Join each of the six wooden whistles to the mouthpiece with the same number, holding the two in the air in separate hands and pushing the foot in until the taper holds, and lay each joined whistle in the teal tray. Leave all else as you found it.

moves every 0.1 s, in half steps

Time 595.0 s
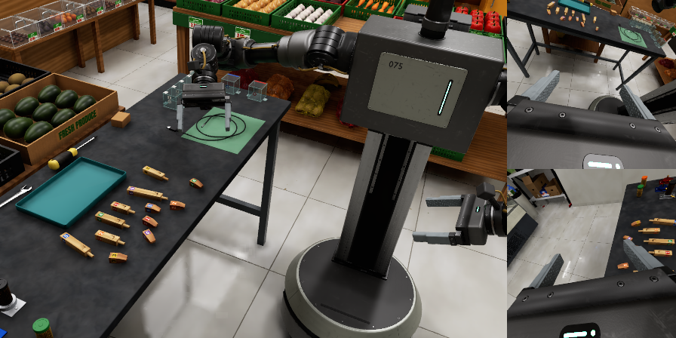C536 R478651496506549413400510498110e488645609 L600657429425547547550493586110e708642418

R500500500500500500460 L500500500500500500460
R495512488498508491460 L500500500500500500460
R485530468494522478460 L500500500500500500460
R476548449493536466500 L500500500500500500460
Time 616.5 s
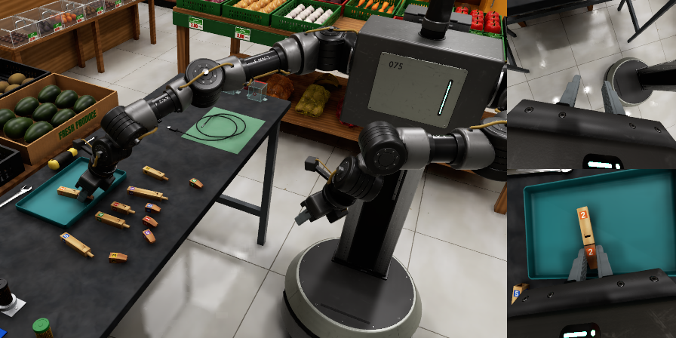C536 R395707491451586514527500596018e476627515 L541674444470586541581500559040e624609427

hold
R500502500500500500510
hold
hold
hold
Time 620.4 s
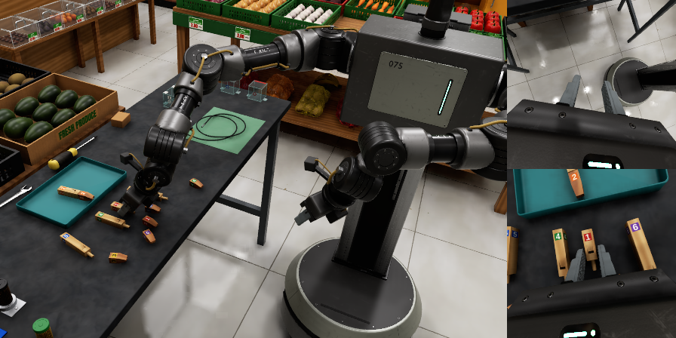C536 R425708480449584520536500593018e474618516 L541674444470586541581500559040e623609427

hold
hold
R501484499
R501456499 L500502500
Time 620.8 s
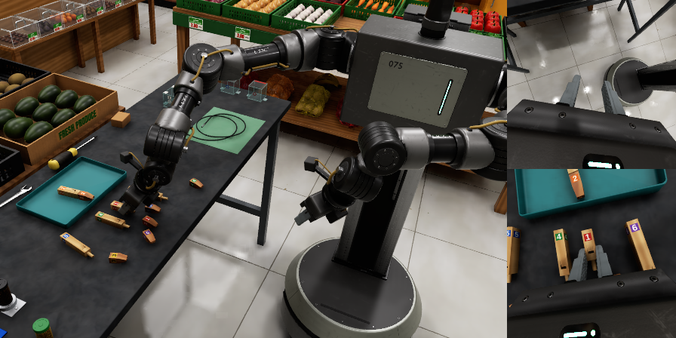C536 R425706480449584520536500593017e474618516 L541674444470586541581500559040e623609427

R520434495500486500500 L500504503
R552428489500462500500 L500506503
R586440479500436500500e478444568 L500506506
R611464471500416500500 L498506504501500501500
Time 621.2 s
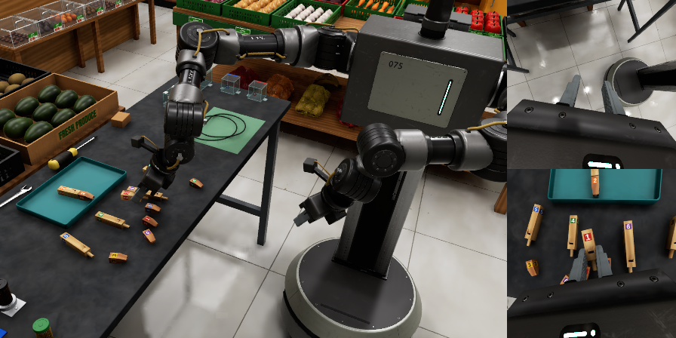C536 R435694478445583506512500599017e470608526 L541676445470586541581500559040e623609427

R624484467501406499500 L498508504
R630490465501404499500 L497510503
R634490467500402500500 L497512505
R639490467499400499500 L497512505501500501500
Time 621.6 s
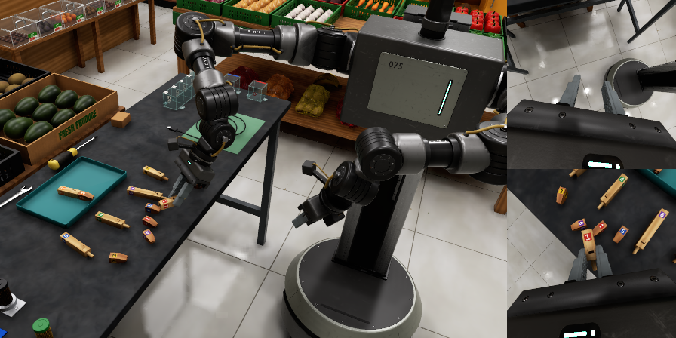C536 R464690471455583468441499581017e467606539 L540678446469585542581500559040e623611427

R643490469500400497500e493508555 L497510505
R645490470500400497500e495506542 L497510503
R645488470499400499500 L497510503501500501500
R645490473499400499500 L497512503
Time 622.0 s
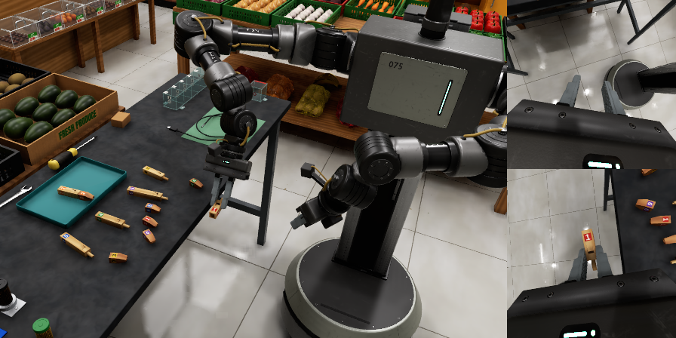C536 R489688466482584448406499533017e466607547 L540680446469585543581500559040e623613427

R643490477499400499500 L498512504
R643488477499400499500 L498510504
R640488477500406497500e507492445 L498508504
R632486471501416499500 L499506501503500500500
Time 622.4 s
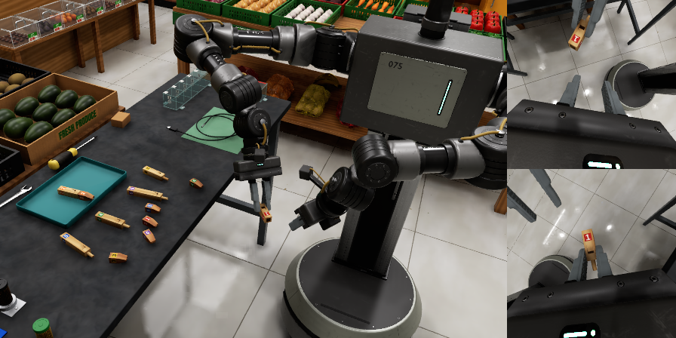C536 R521686461522584450409500460017e467608542 L539682447468584543581500559040e622615427

R607482464501438499500 L499506501
R575480458499468499500 L499506501
R543484464499488499500
R518492481
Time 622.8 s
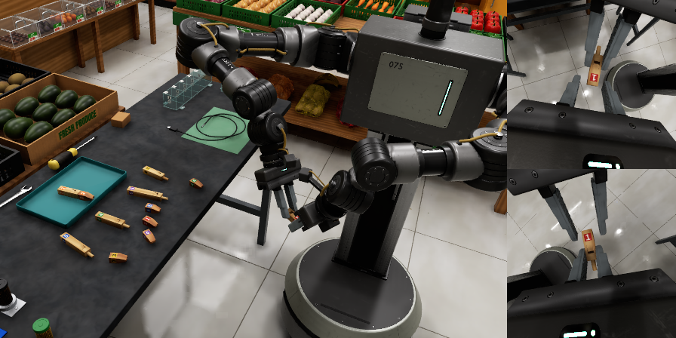C536 R534682454532584456419500441017e470605527 L539683447468584544581500559040e622616428

hold
hold
hold
L501500499500500500460
hold
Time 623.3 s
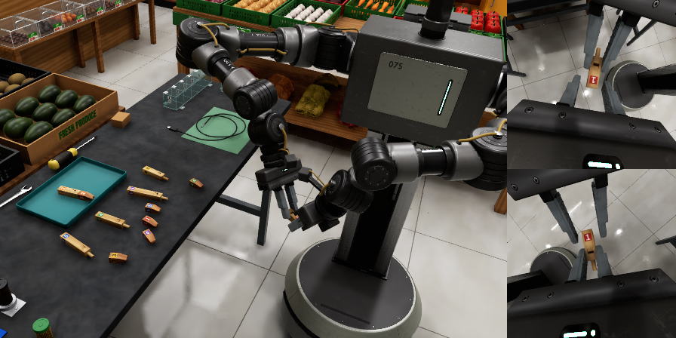C536 R535682453533583455419500441017e470605526 L539683448468584544581500559040e622616428

hold
hold
hold
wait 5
L500498503
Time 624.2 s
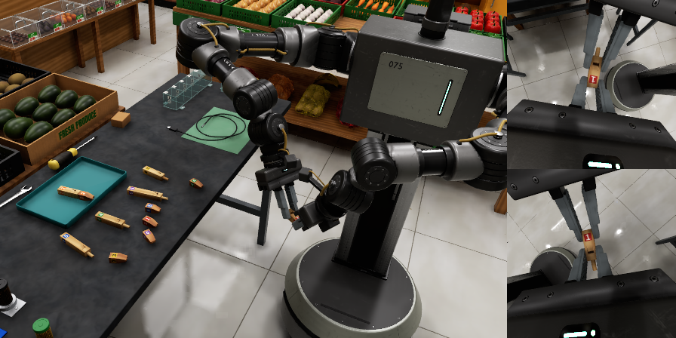C536 R534682453532583455419500441017e470605526 L539683447468584544581500559017e622616428

hold
hold
hold
R500500500500500500511
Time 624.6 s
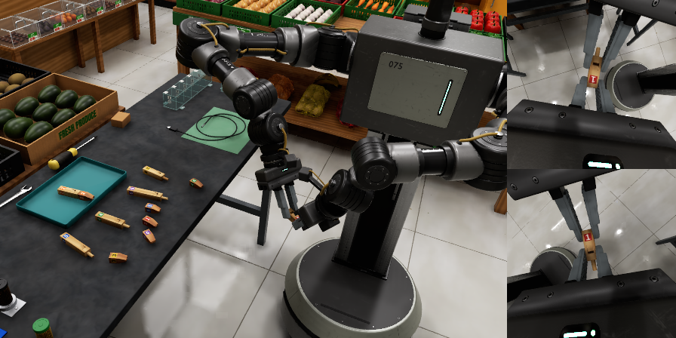C536 R534682454533583455419500441017e470605527 L539683448468584544581500559017e622615428

hold
hold
hold
R494498511
R477492531
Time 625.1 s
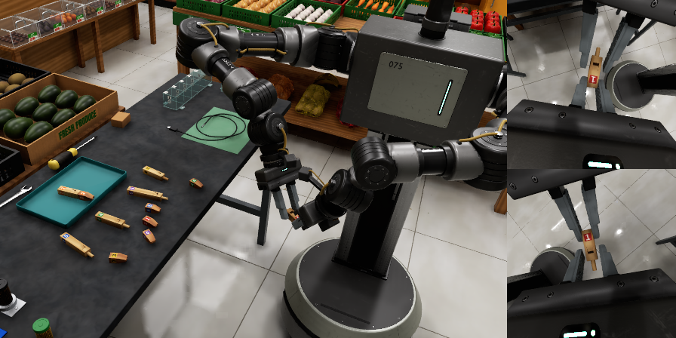C536 R534682454533583455419500441028e470605527 L539683448468584544581500559017e622615428

R452488548500512500500
R423492552499534501500e482498591
R406502538497558500500e487500584
R401510516497580500500e493506549
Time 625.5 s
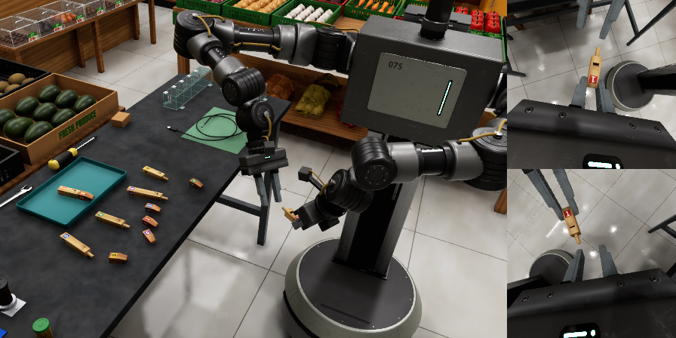C536 R520681463522583449409499459028e466605544 L539683448468584544581500559017e622616428

R402516499497592500500e498504504
R404520492496596501500e504494472
R403520493494596502500
R401520497496596504500
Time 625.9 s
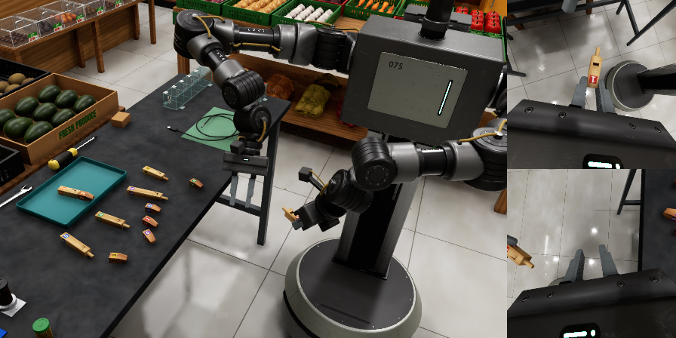C536 R500685463486581444403500524028e467605541 L539683448468584544581499559017e622616428

R399518501496596504500
R401520503498596504500
R402520504498598504500e545480377
R406518506500598506500e554470380
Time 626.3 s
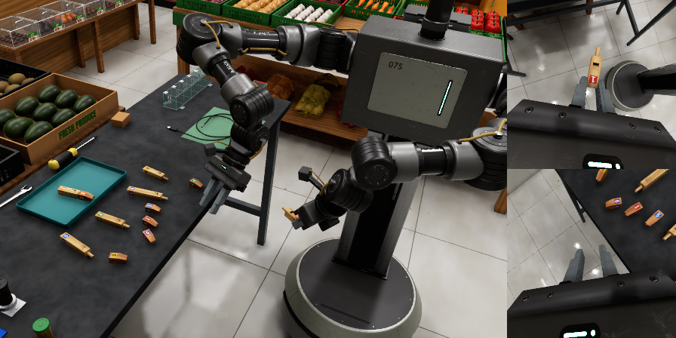C536 R480689463453580463439500579028e473601521 L539683448468584544581500559017e622615428

R407518507498598507500e556476391
R410516510500596508500e558488400
R413516511501598507500e552512414
R417518509500596506500e545536425
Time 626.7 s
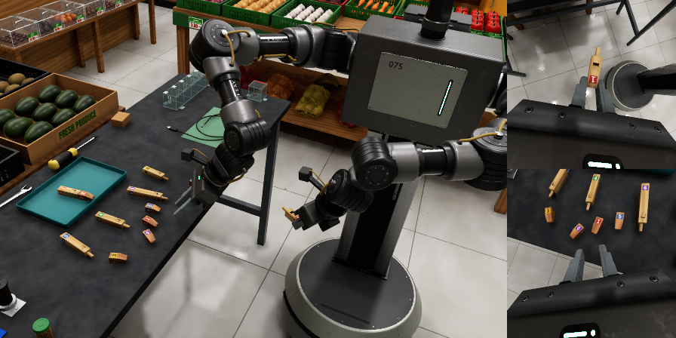C536 R461693465437578502502499600028e483599502 L539683448468584544581500559017e622616428

R427518509500586506500
R443514508501570504500
R466508504500546503500
R486504499499522501500
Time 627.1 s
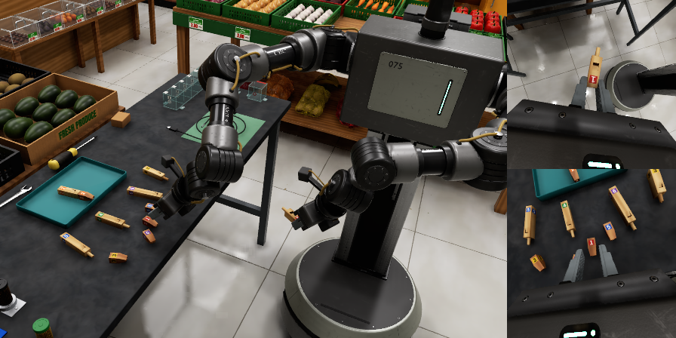C536 R449696466444576532549500587028e490608492 L539683448468584544581499559017e622615428

hold
hold
hold
R490522506
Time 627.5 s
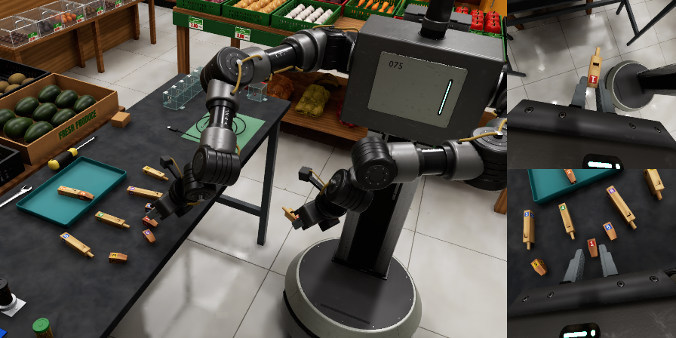C536 R448696466444576533552500586028e491609491 L539683448468584544581500559017e622615428

R479546513
R473558518
R476554516
R485534510
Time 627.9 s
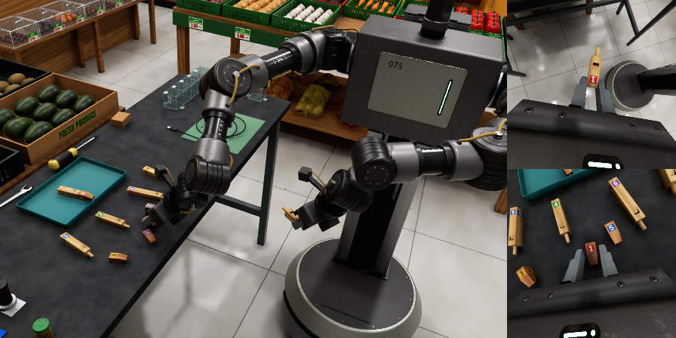C536 R444706469444576534552500586028e490616492 L539683448468584544581500559017e622615428

hold
hold
hold
hold
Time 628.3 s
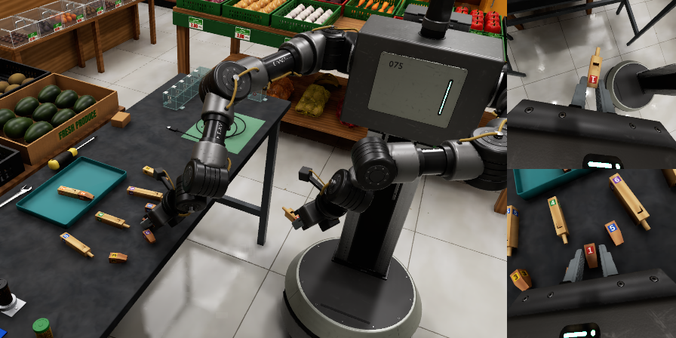C536 R443707470444576533552500586028e490618492 L539683448468584544581500559017e622615428

R500500500500500500472
hold
hold
hold
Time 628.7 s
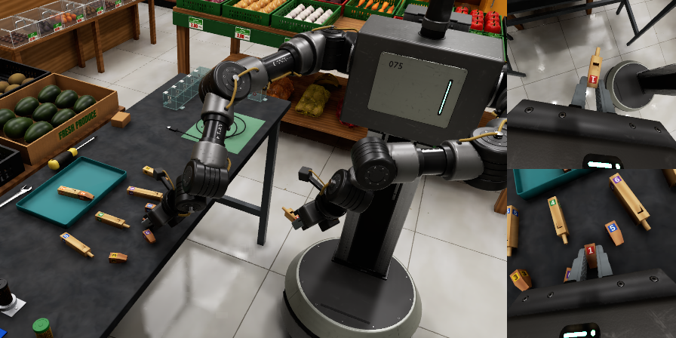C536 R443707470444576533552500586018e490618492 L539683448468584544581500559017e622615428

hold
L500500500
R500484500
R500456500
R513434499500486500500
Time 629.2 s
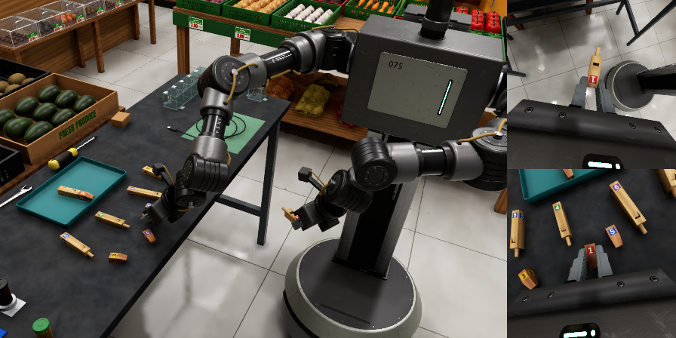C536 R443702469444576533551500586018e489615493 L539683448468584544581499559017e622615428

R538426498500460500500
R561438494500432500500
R578460492500414500500
R587480489501404499500
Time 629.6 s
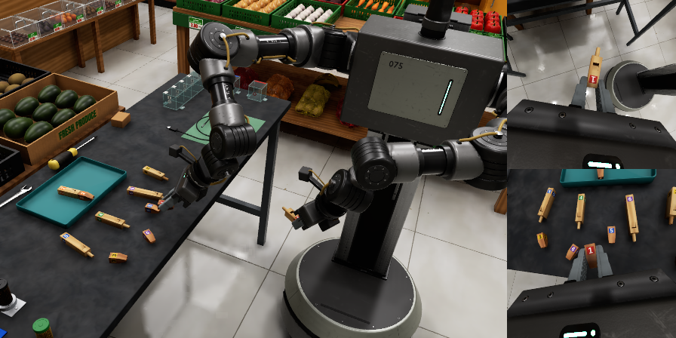C536 R456691468435576502504501600018e482600504 L539683448468584544581500559017e622615428

R593488490501400499500
R594488491501402499500 L501502499
R600488492500402500500e451516608
R600488492499404499500e445542634 L500500500
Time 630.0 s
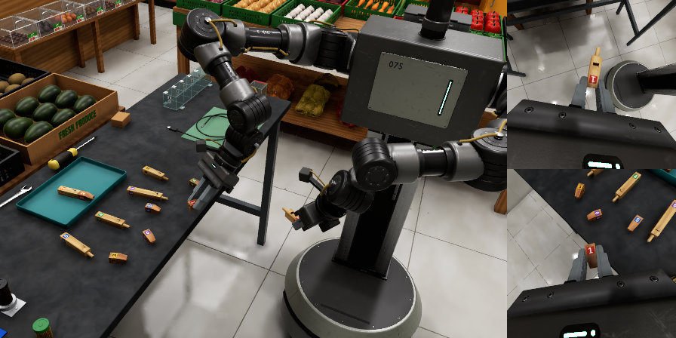C536 R476689467448576461439499580018e474598521 L539683448468584544581500559017e622616428

R597488494499406499500
R595486496499406499500
R598486499499406499500
R601484499497404500500
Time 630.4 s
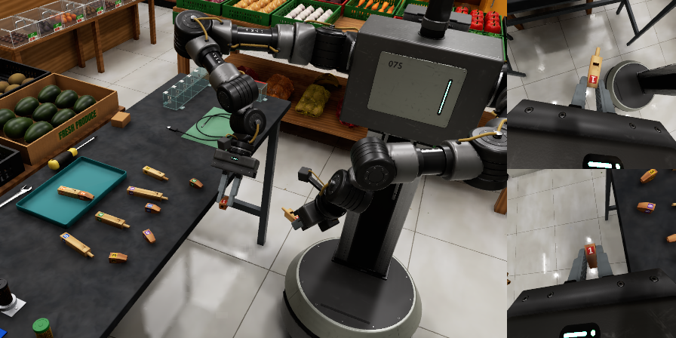C536 R493687466477577440406500535018e466608548 L539683448468584544581500559017e622616428

R605484500497402500500
R606484502499400499500 L501502499
R606486505499400499500e501494507 L501502499
R600488502499410499500e500490476
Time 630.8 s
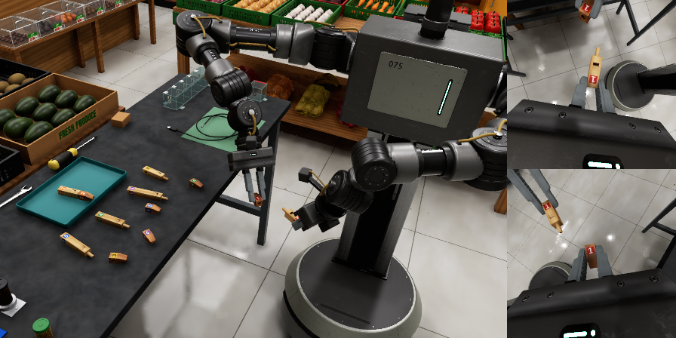C536 R517683468525576440408499460018e465611558 L539683448468584544581500559017e622616428

R585490484499438499500e500488446
R560496471501466499500
R530500476
R510502491
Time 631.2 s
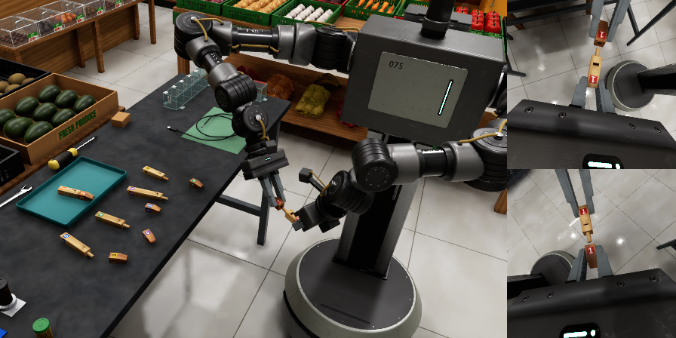C536 R527682463538576448419500441018e466608548 L539683447468584544581500559017e622616428

hold
hold
R501500499499498499500 L500500503
R503502495497498497500 L499500501
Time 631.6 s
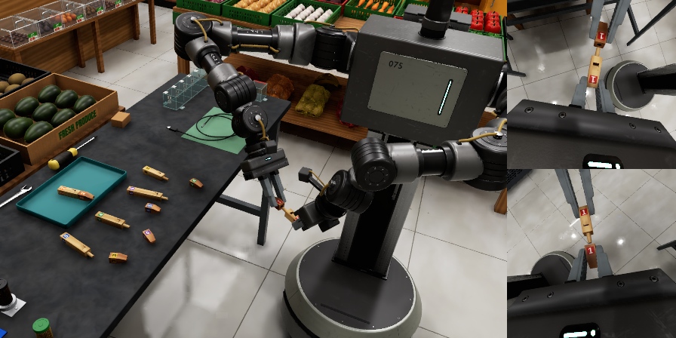C536 R527682464539576447419500441018e466609548 L539683448468584544581500559017e622616428

R505502490 L495500507
R506502489 L492500512
R511500488499500499500 L491500516501500501500
R512498484 L489500518503500503500
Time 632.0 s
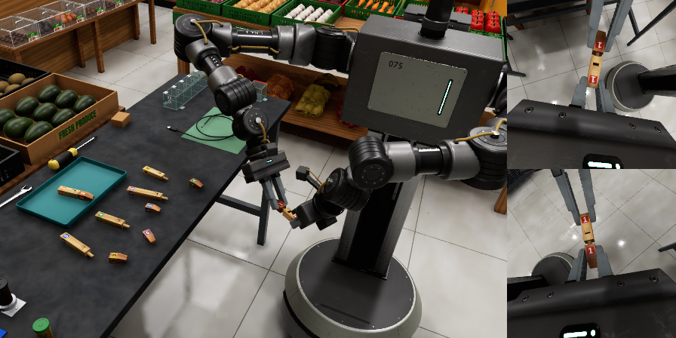C536 R528683462540575447419501441018e466609546 L538684449468584544581500559017e621616429

R512500484496500498500 L489500518
R512498484 L489498518504502504500
R508498491 L491498514
R506496495499500499500 L494496511503502503500
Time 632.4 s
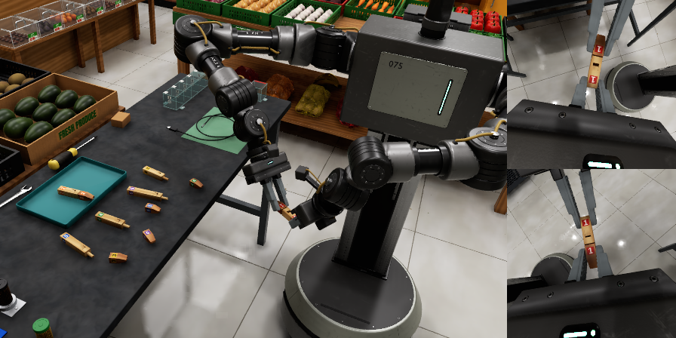C536 R529683461539575447419500441018e466610545 L537684450468584544581500559017e621616429

R501496499500500500500 L498496504501500501500
R498498504 L503498500500500500500
R498500504 L503500497
hold
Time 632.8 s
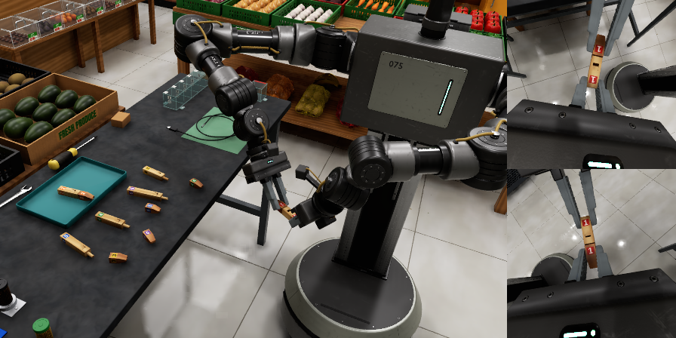C536 R529683461540575446419501441018e466610546 L537683450468584544581500559017e621616429

R497500503501500501500
hold
hold
L504500496500500500523
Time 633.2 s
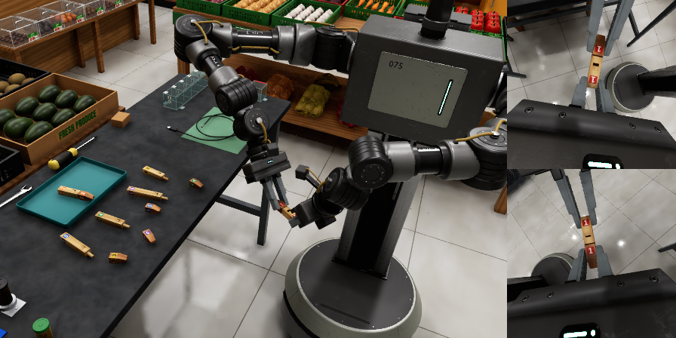C536 R529682461540575447419500441018e466609546 L537683450468584544581500559017e621616429

hold
hold
hold
hold
hold
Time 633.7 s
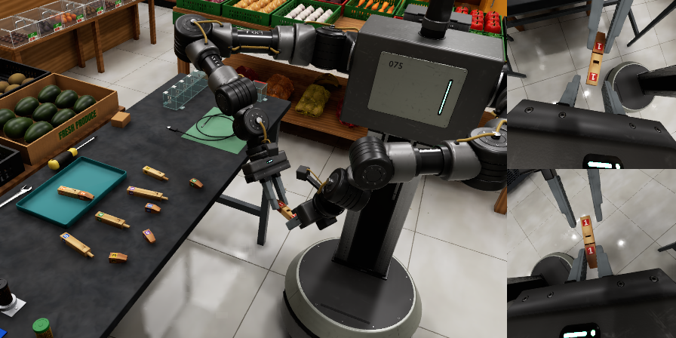C536 R528683462539575447419500441018e466609546 L537683449468584544581500559040e621616428

R490508506500502500500 L504490496
R471524518500508500500 L509474486
R435528523500524500500 L514460480
R391518516500546497500 L515454478
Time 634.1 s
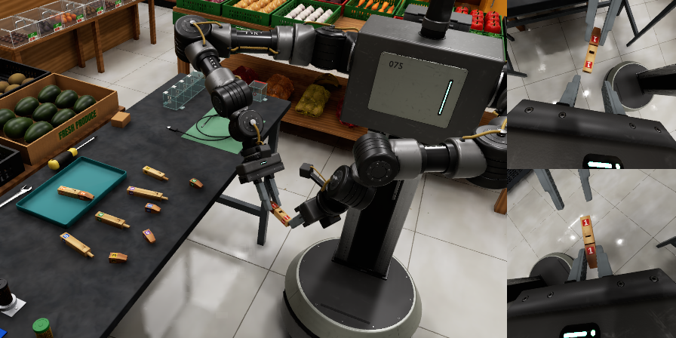C536 R522686464535575444415500447018e465612552 L539679447468584544581500559040e623613427

R362508508500562497500 L514464482
R350504505500570497500e503502564
R350504505500570497500 L503496497
R350504505500570497500
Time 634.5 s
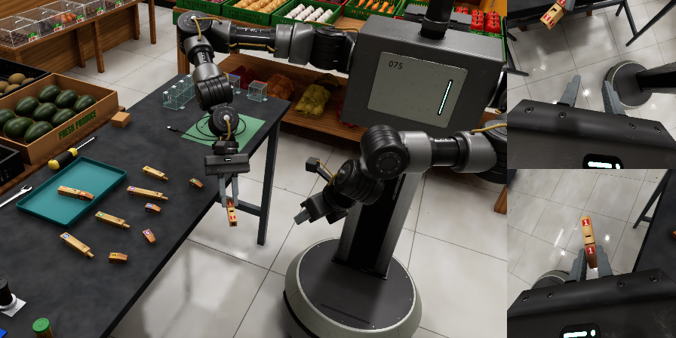C536 R493688465510575434401503489018e466613566 L541674445468584544581500559040e625610426

R348504507500572497500
R349504508500570497500
R351504510499570499500
R352504511500570500500e496490474
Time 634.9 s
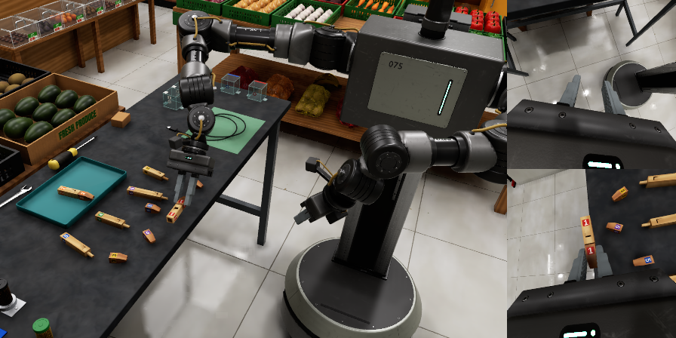C536 R466689467483575436405506532018e466614569 L541674445468584544581500559040e625610426

R353504513500570500500
R351502513499570499500
R352504514499570499500
R353504513499572499500
